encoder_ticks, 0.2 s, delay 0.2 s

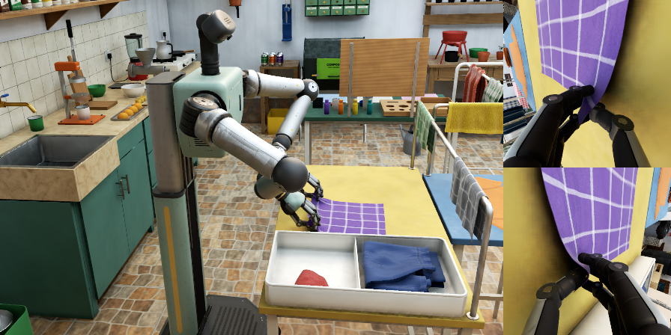R joints 72 28 -136 129 37 -92 92, 421 -85 32, 71 -1 -71, 71 0 71, 0, tips 0 -8 146, 23 -4 145, 0 9 149, -23 -4 144. L joints 81 37 -145 134 22 -84 109, 418 149 30, 70 0 -72, -72 0 -70, 0, tips 0 2 145, 23 1 145, 0 -12 150, -23 1 145. Torso joints 745. Base. Camera 504 -1614 869, -18 91 -37, 98 18 -4
2870,2366,501,3520,2468,1002,3100,0,0,-8,146,23,-4,145,0,9,149,-23,-4,144,2974,2468,403,3575,2296,1095,3287,0,0,2,145,23,1,145,0,-12,150,-23,1,145,745,0,0,2048

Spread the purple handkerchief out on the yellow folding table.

2740,2459,691,3525,2513,1019,2873,0,0,1,141,23,-4,145,0,-2,145,-23,-4,145,2661,2640,816,3579,2261,1122,2991,0,0,-7,140,23,1,145,0,1,145,-23,1,145,744,0,0,2048
